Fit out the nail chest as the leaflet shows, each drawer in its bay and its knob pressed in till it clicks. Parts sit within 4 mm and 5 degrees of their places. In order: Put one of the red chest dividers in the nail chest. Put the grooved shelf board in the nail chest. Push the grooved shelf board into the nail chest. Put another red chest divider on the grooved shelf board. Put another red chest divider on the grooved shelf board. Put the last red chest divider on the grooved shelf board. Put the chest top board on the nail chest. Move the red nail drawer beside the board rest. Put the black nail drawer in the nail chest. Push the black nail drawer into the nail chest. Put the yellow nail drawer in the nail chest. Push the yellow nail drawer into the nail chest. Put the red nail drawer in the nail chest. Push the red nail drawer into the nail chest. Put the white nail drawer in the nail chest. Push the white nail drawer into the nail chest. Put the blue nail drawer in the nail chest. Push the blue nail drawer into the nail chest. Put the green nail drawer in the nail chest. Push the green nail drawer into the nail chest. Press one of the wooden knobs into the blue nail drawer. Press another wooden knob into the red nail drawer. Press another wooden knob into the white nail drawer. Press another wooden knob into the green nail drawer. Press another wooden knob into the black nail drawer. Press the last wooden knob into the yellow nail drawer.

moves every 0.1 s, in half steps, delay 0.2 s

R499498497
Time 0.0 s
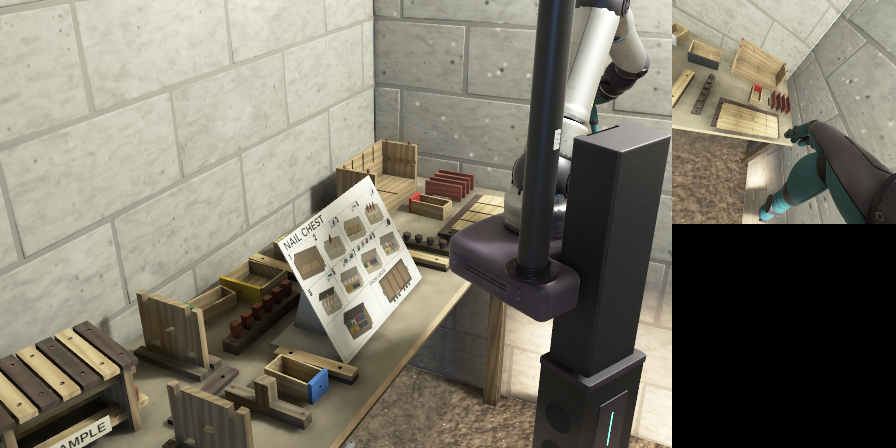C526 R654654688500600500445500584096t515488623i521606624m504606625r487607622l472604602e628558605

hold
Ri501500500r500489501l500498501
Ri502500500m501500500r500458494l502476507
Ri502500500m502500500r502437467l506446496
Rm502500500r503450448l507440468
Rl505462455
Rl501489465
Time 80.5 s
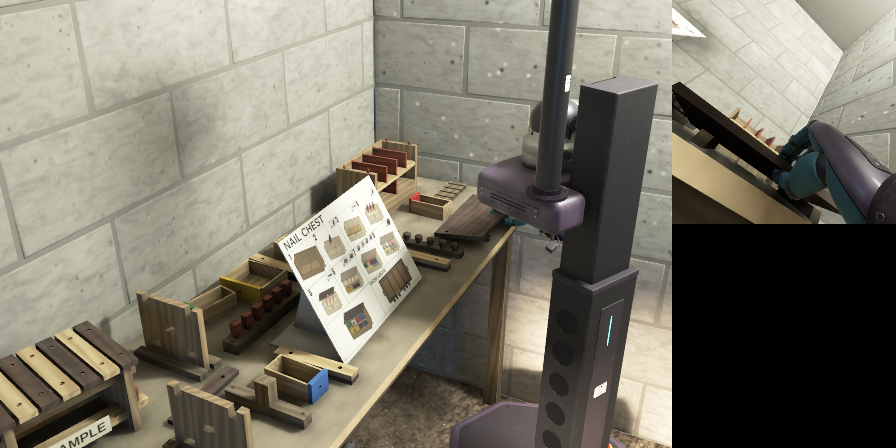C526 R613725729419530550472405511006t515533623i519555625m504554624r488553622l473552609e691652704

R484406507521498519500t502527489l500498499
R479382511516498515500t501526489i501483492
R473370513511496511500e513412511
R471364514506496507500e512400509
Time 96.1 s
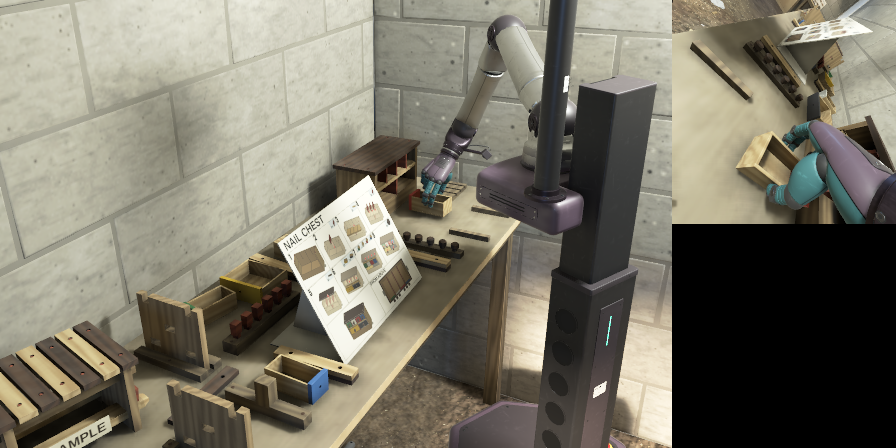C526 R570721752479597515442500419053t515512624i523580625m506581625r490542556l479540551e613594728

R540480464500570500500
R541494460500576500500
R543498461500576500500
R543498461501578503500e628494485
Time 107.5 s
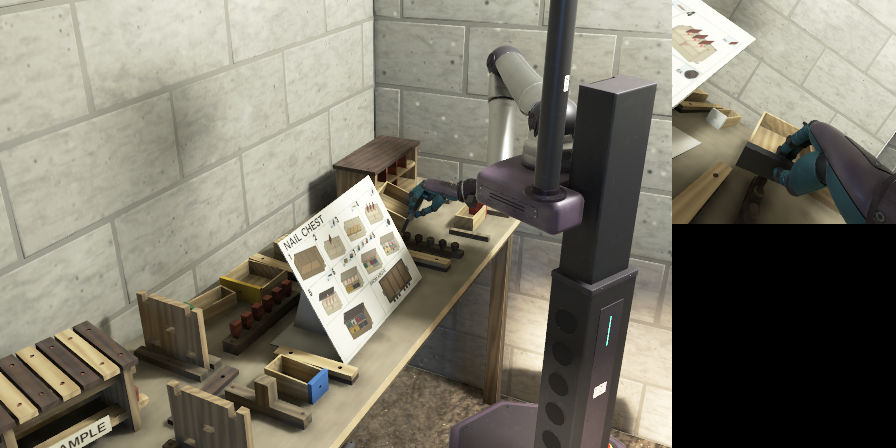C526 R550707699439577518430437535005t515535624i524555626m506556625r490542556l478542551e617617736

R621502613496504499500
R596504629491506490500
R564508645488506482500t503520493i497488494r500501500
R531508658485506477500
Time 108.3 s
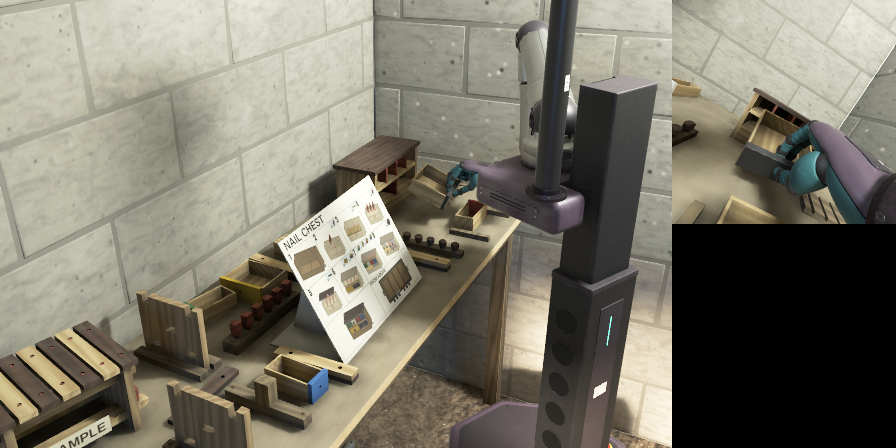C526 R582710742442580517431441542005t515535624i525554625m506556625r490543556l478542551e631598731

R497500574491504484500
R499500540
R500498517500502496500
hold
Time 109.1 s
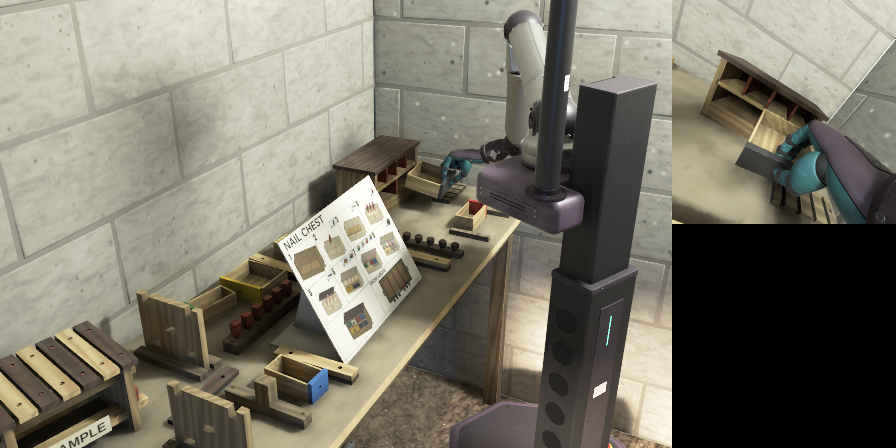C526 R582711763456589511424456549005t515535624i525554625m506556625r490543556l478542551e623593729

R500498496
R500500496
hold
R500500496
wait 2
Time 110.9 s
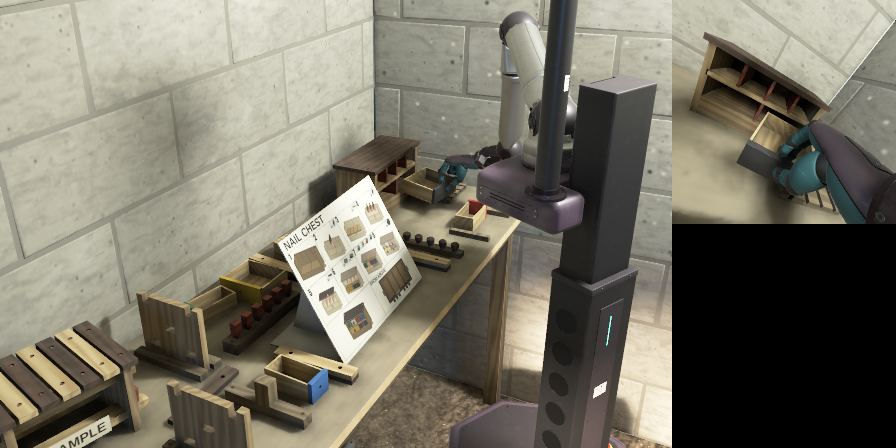C526 R580716762461591514431461561005t516535624i524555626m506555625r490543556l478542551e621593729

R485500505498500499500
R488500504499500497500
R490500498498500495500
R491496495498500495500
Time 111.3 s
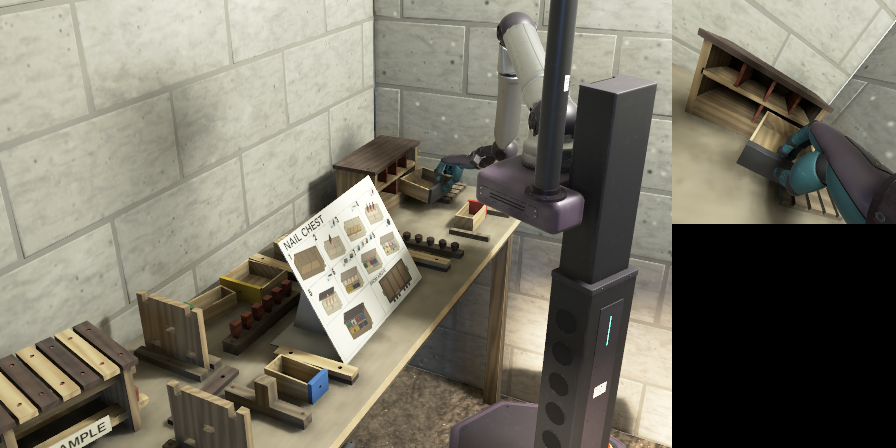C526 R577716764461591514431461561005t515535624i523555626m506555625r490543556l478542551e619594729

R491494495498498495500
R494492500498496495500
R495492507496492494500
R497492514496488494500
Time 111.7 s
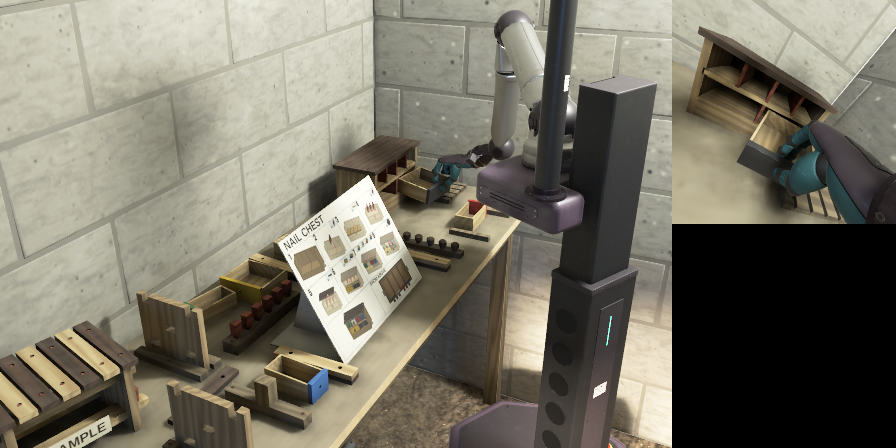C526 R576716763464592512430464561005t515535624i523555626m506555625r490543556l478542551e617592728

R498492516496488494500
R498492516498490495500t502520493i498487495
R494490515498494495500
R488490515
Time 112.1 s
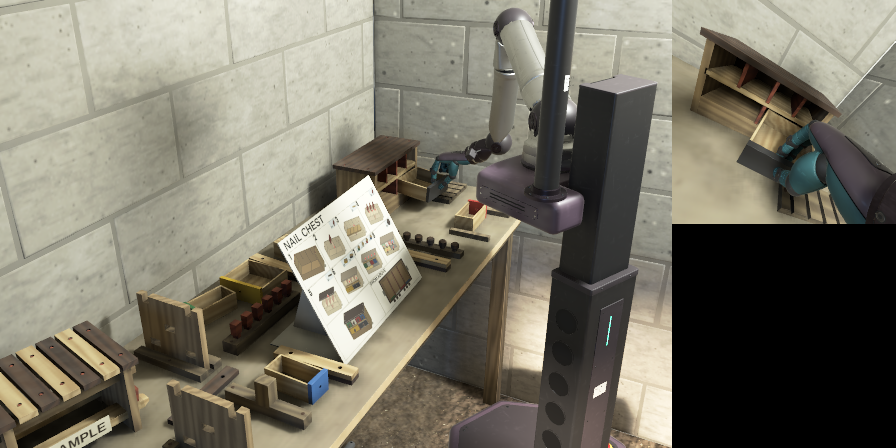C526 R575715765466594508425468558005t515535624i523555626m506555625r490543556l478542551e616591727

R487492510499498497500
Rm500494497
hold
Rt499522492m500496498
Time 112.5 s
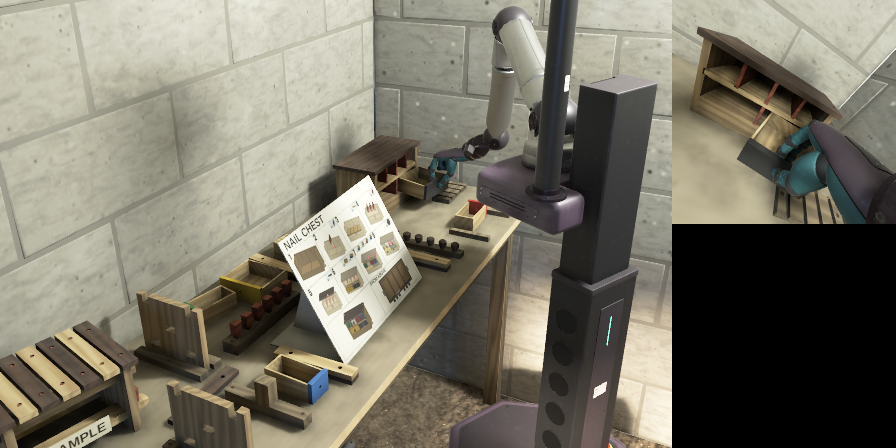C526 R574714767468595506423471557005t517533625i525554626m506553624r490543556l478542551e615589727

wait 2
R507498498
R515498495
R523498490
R526498482
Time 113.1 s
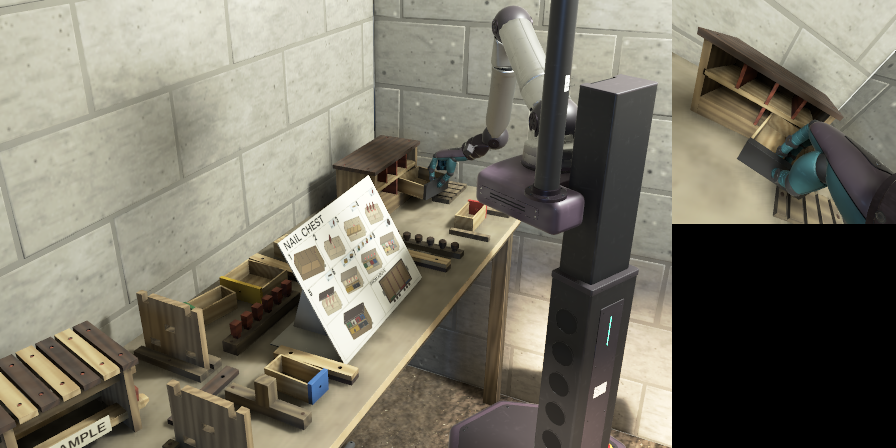C526 R574714767469595506423471557005t517533625i525554626m506553624r490543556l478542551e615589726

R529496479
R529496481
R530496484
R528496483t503521492m499491496
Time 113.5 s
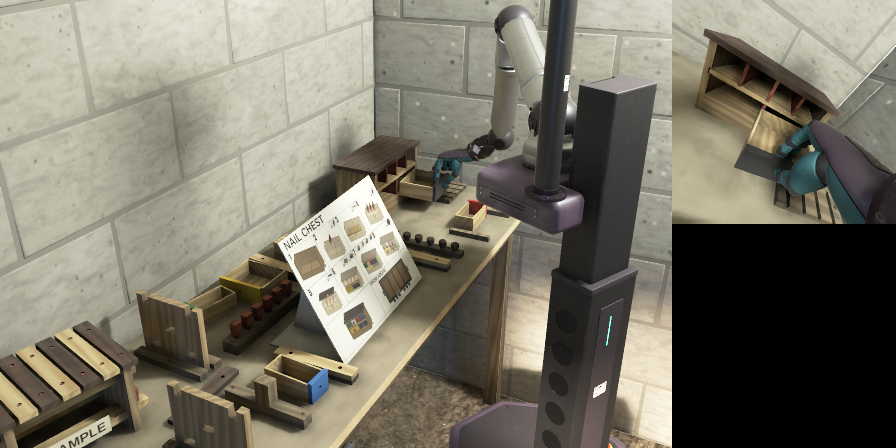C526 R578714765469595506423471557005t514535624i525553626m506556626r490543556l478542551e617589726

R525496486501498503500
R520494488503496508500
R510494495508494514500
R502492501510492519500
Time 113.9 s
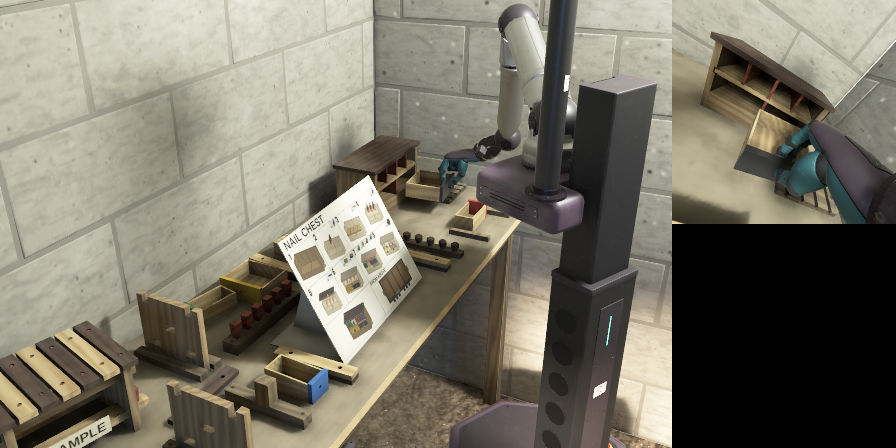C526 R582713763468594506423470556005t513535624i525553626m506557626r490543556l478542551e619588726

R496490505512492520500
R496490505511492517500
R497492503508494514500
Rt504521492m500490495
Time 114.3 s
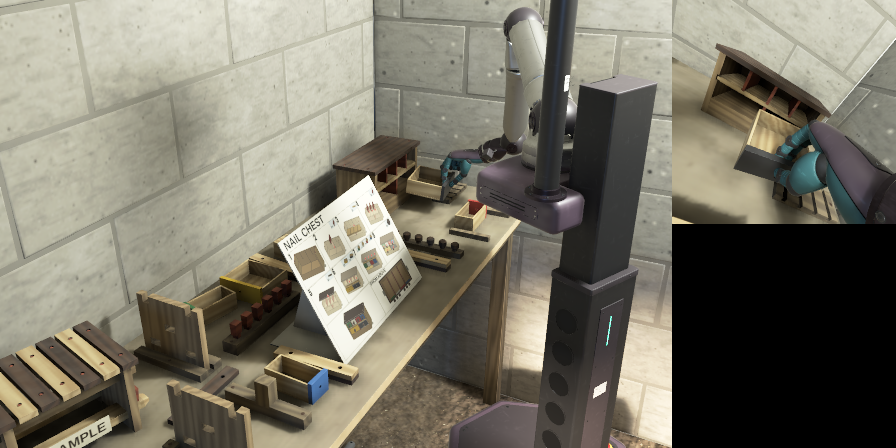C526 R582712763459591510424460551005t513535624i525553626m506557626r490543556l478542551e623591728

hold
hold
hold
R497504497500508500500
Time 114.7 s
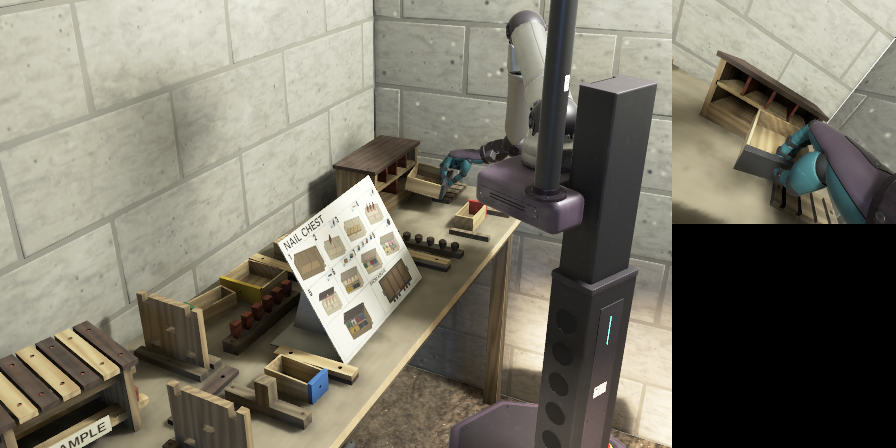C526 R582711763455589511425456549005t514535624i525553626m507557626r490543556l478542551e625593729

R496510494499518497500
R493516491499528497500t505521493
R492518488496532499500
R492516488498532499500
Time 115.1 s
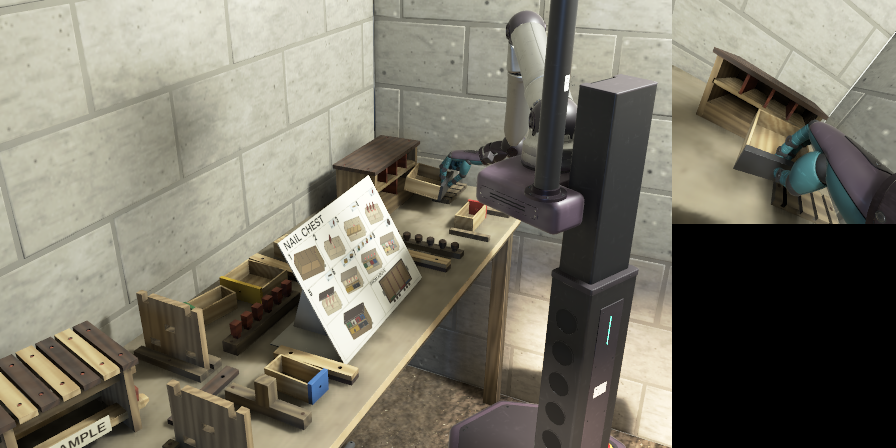C526 R581712763456589513427456553005t514535624i525553626m507557626r490543556l478542551e625593729

R493514491498526499500
R491508496498518499500
R486504503
R483502506
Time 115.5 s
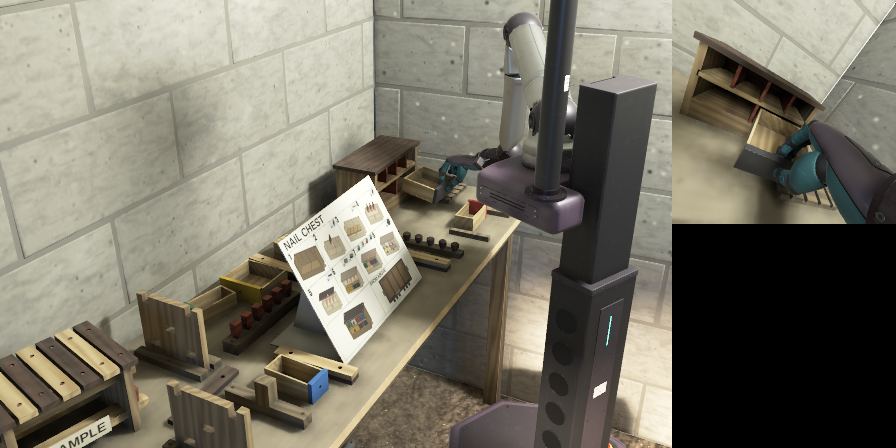C526 R580715762459589519437458565005t515535625i525554626m507556626r490543556l478542551e623594730

R484502509
R485502505501500498500
R488502504500500496500
R490498498498500495500
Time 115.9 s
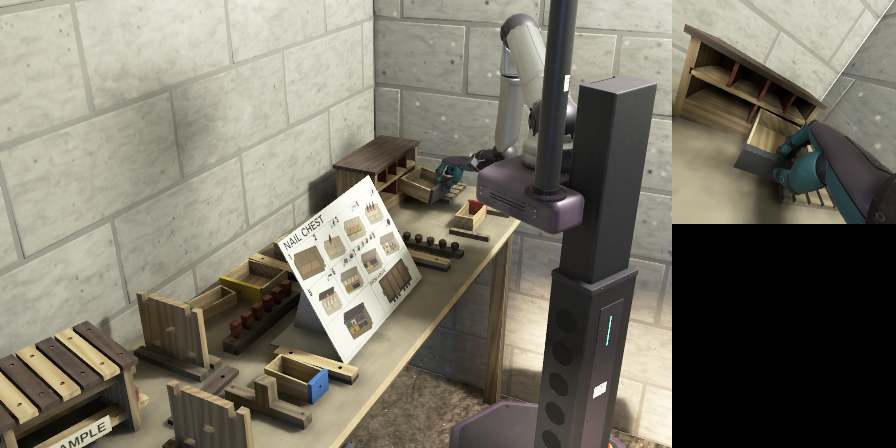C526 R577716763460590519438458567005t515535625i525554626m507556626r490543556l478542551e622595730

R491496496498500495500t505521492
R492494493497500497500
R494494493
R498494495498500499500
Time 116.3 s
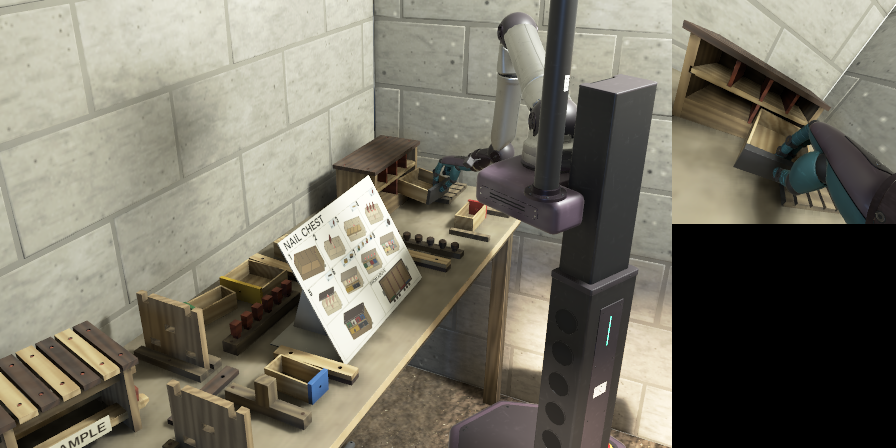C526 R576716763463591518437461567005t515535625i525554626m507556626r490543556l478542551e620594729

R499496497
hold
hold
R499496497501496496500
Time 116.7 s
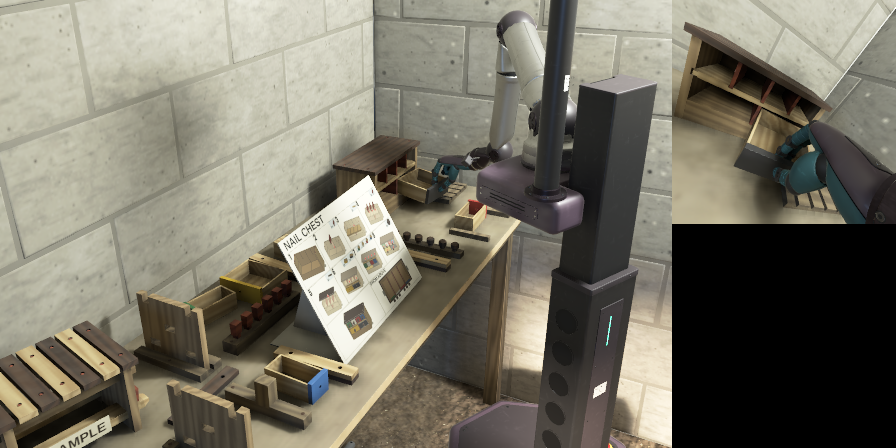C526 R575716763463591517437462568005t515535624i525554626m507556626r490543556l478542551e619593729

R499494497500494494500
R499492504498490493500
R498492510498486495500
R498492516498484495500
R499492519498484495500
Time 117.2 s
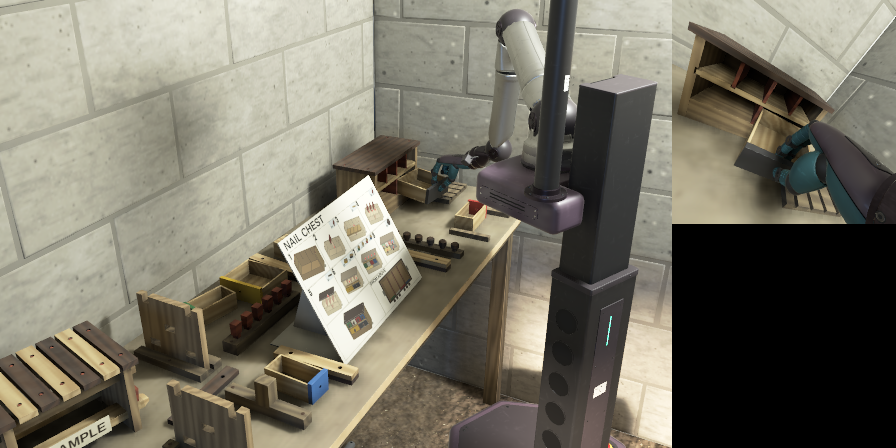C526 R575715763465592516434464566005t515535624i525554626m507556625r490543556l478542551e618591728

R495492519498488495500
R489490517498494495500
R489492511
hold
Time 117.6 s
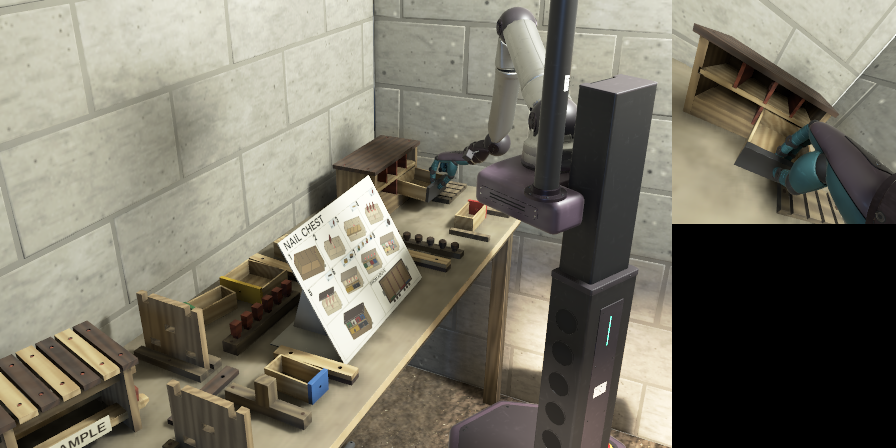C526 R574714766467594511428467561005t516535625i525554626m507556625r490543556l478542551e618590727

hold
hold
hold
R487494512497494497500
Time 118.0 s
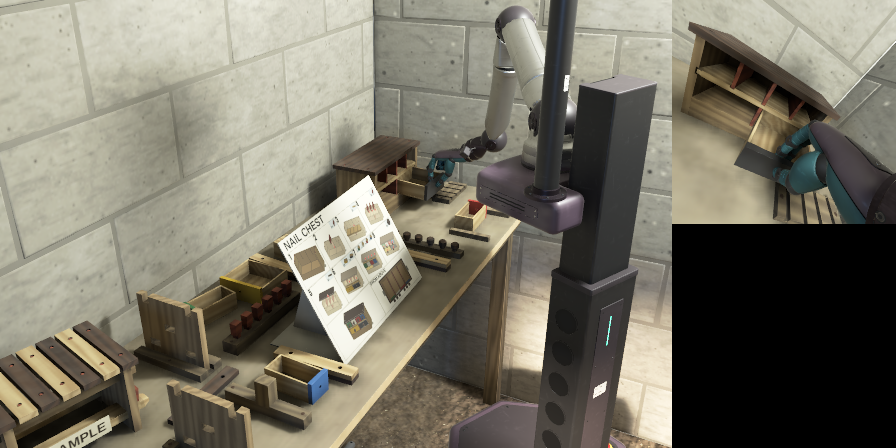C526 R573714767468594510427469560005t516535625i525554626m507556625r490543556l478542551e617589727

R474490524494490493500
R460486532495492492500
R458488531497496492500
R461490523
R467494519
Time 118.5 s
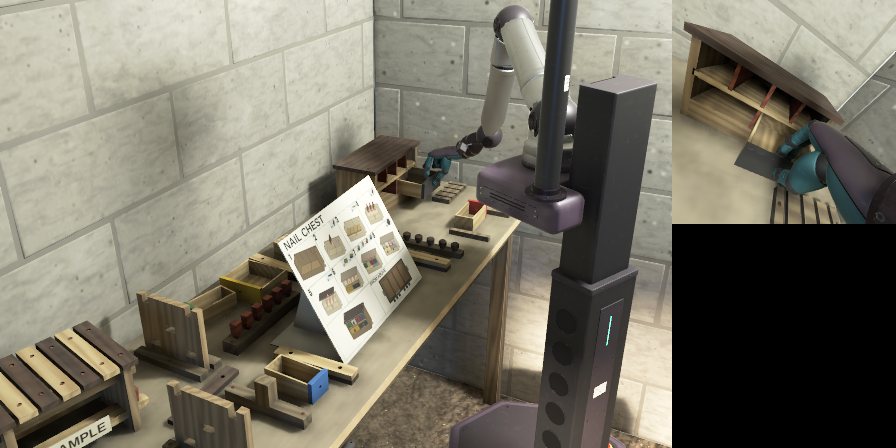C526 R570713770471595507424472558005t516535625i525554626m507556625r490543556l478542551e616589726

R475498514t505521492m499491496
R481498510501500503500
R490498505
R495498502
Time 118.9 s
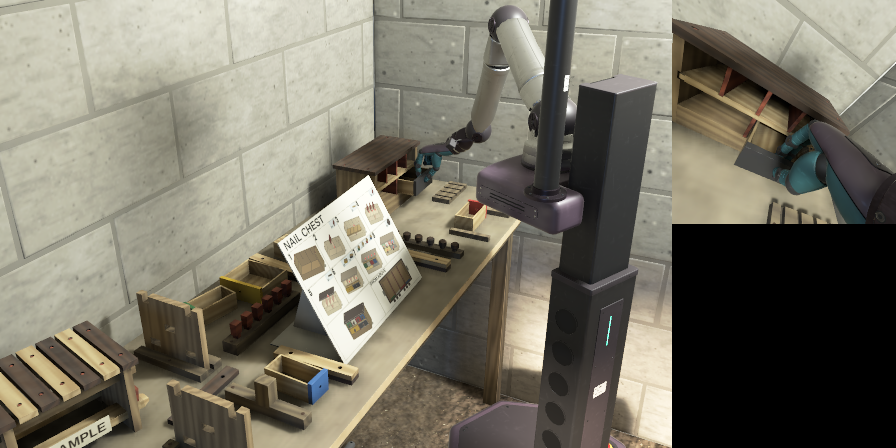C526 R564712774473596506423474558005t516535625i525554626m507556625r490543556l478542551e612589726

hold
hold
hold
Rt504516494i497490496m499493497
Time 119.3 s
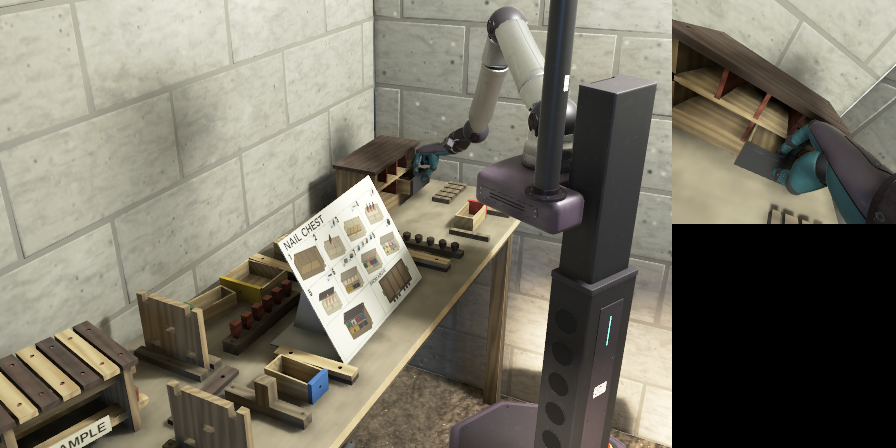C526 R562712775472596506423473558005t516535625i525554626m507556626r490543556l478542551e612589726

Rt501506499i499497499m500498499
Rt500499500i500501500m500501500
Rt500497500i500503500m500503500
Rt500495500i500505500m500505500
Rt500489499i501515499m500511499r500498503l500499504
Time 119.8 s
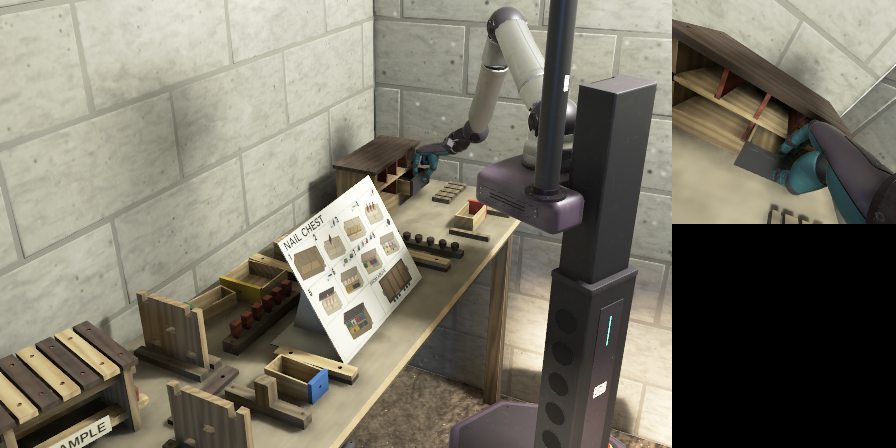C526 R562712775472596506423473558008t516533625i525556626m508557626r490543556l478542551e612590726

Rt500493499i499512499m499509499r500498506l500499503
Rt499497500i499507500r500500505l501498505
Ri499501500r500500502l500500503
Rr500500502l500500503
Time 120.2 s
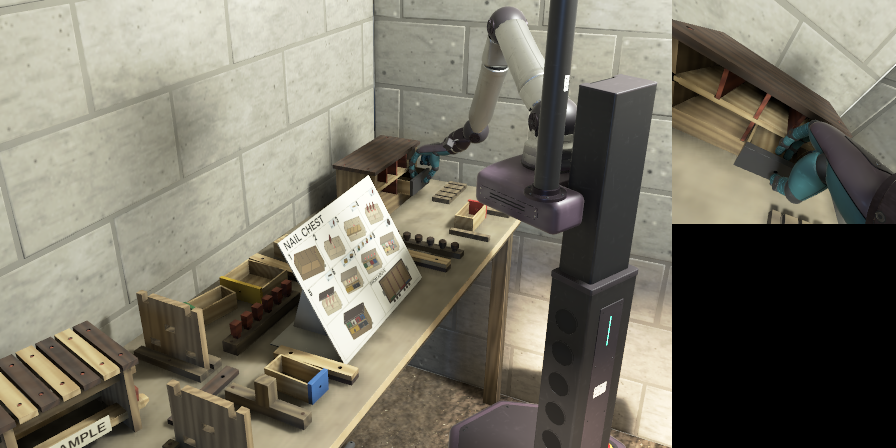C526 R562712775472596506423473558028t516524624i525568625m507567625r490541560l478541554e612590726

R501498496t500501500l500500502
R503490493506498507500r500500502
R508480486514498514500r500500502l500500501
R516476481524496522500l501500501
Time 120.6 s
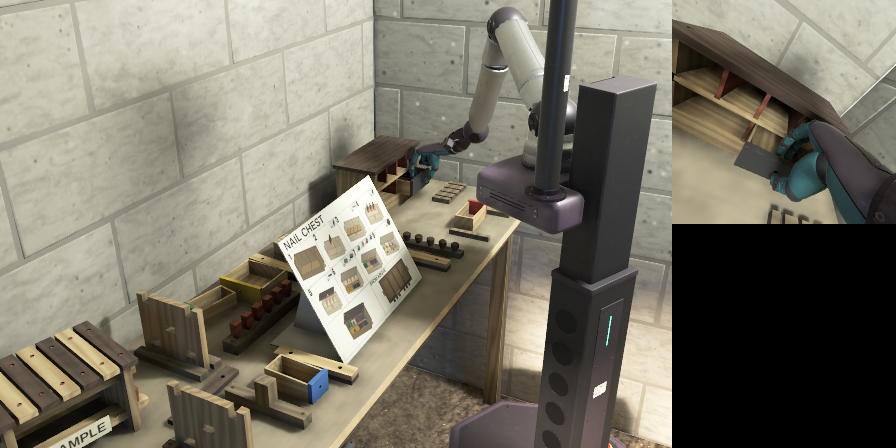C526 R562712775472596506423473558028t515525625i524568625m507568625r490541563l478540557e612590726

R525478475530496529500r500500502
R536490473535496533500r500499501
R543502472536496535500r500499501l500499501
R542522475533496532500
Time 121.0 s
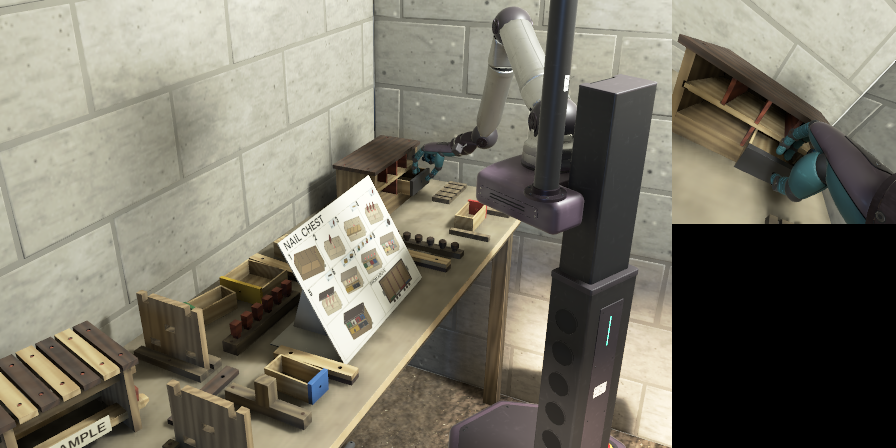C526 R564709773462591515425460553027t515526625i524568625m507568625r490541565l479540558e615590727

R531540480529498531500
R511554494523498524500
R487560506517498517500
R462546520509498510500
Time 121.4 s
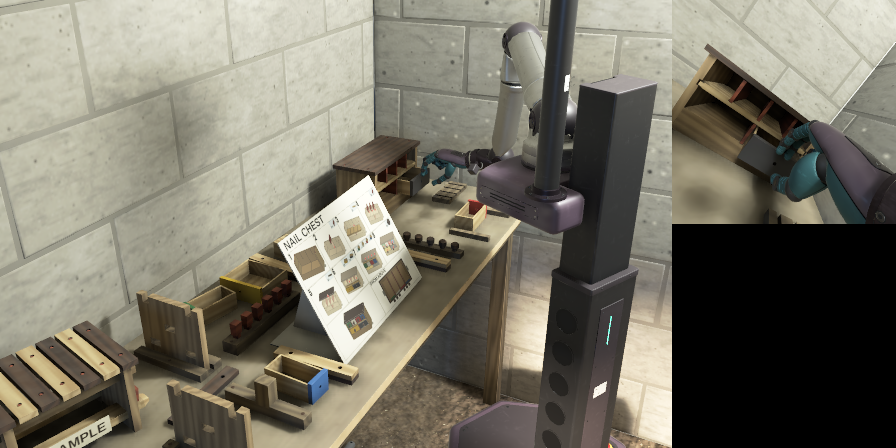C526 R570712769445577532434437541027t515526625i524568625m507568625r490540566l479539559e624601732

R446528528
R443510530m500500501
R451502526
R462498520
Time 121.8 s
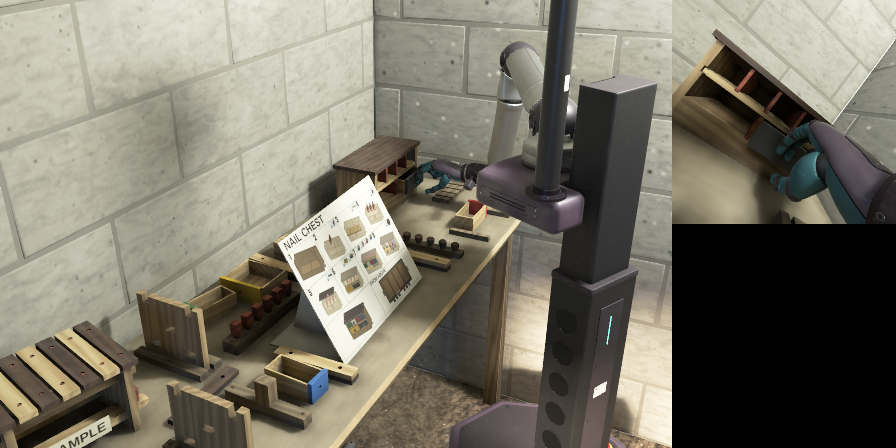C526 R565719772440572535438431537027t515526625i524568625m506568625r490540566l479539559e624614736

R471498514
hold
R492498503
R495500502
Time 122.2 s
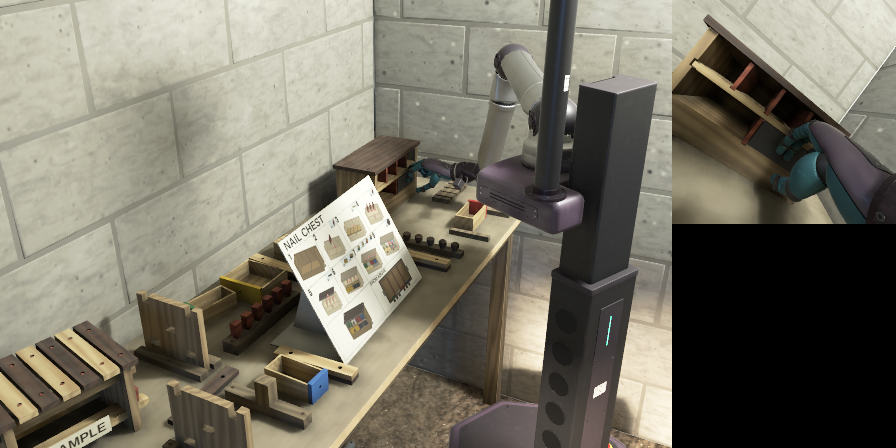C526 R558719776440572535438431537026t515526625i524568625m506566625r490540566l479539559e620615736

hold
R497500501500500500500m499505501
hold
R508496495m499506501
R525490484m500507502
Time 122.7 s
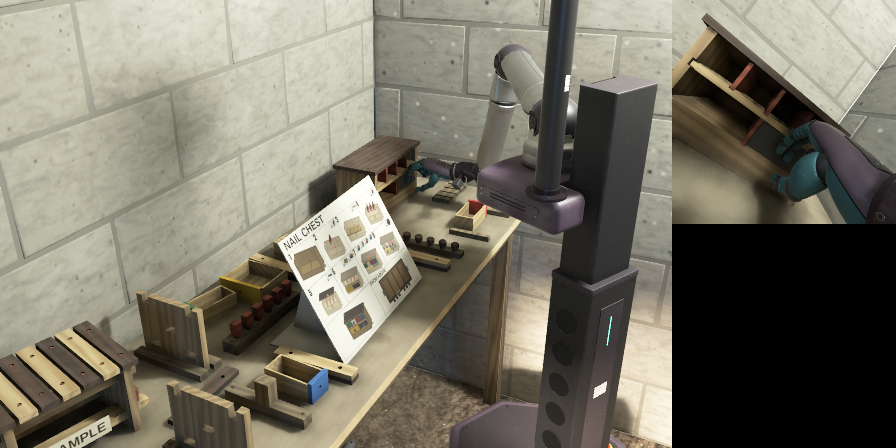C526 R557719776440572535438430537025t515526625i524568625m506564624r490540566l479539559e620616736

R547472473497508497500m500507502
R565450459493520495500m500503501
R574422454490534492500m500498500
R575400452485548490500m500497499
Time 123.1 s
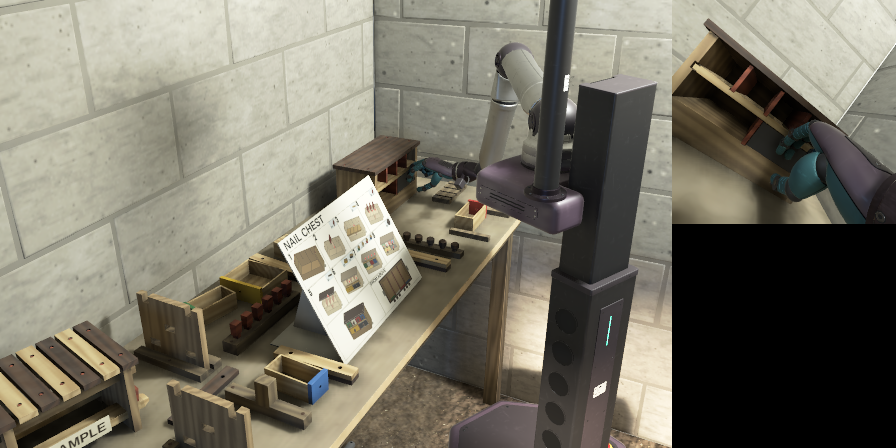C526 R560718775441572536438431537029t515526625i524568625m506571626r490540566l479539559e621614736

R570392452482554486500
R562396456482554486500
R555410459484548487500
R545428468487540490500
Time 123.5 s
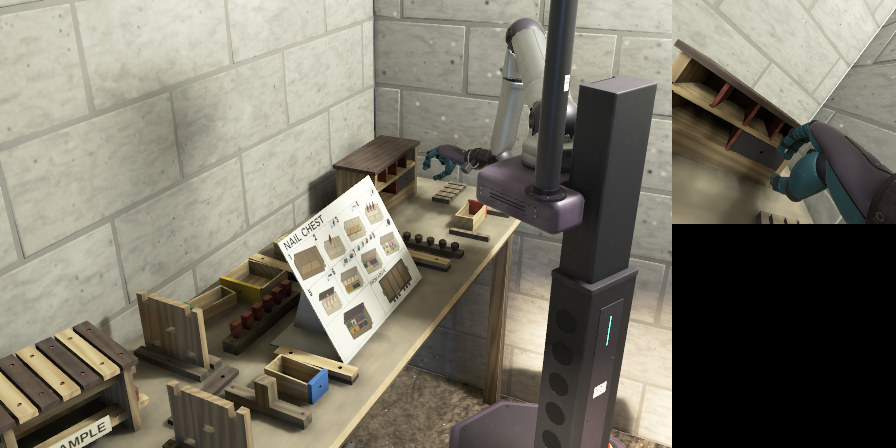C526 R572704768453578543446437555028t515526625i524568625m506569625r490540566l479539559e626595730

R530450477491528495500
R518472488495516496500
hold
hold
